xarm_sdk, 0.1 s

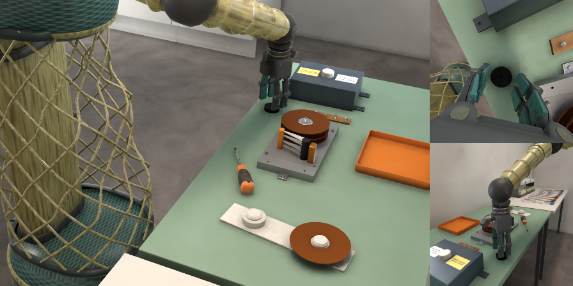R 647 144 860, -3 7 -100, 79 -60 -7, 54. Camera 1088 -1362 1701, -32 78 -54, 92 40 3
arm.set_servo_cartesian([647.0, 144.3, 860.5, -176.2, -1.9, 52.7])
arm.set_gripper_position(413)

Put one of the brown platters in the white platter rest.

arm.set_servo_cartesian([653.2, 131.6, 870.1, -163.5, -2.7, 31.4])
arm.set_gripper_position(375)
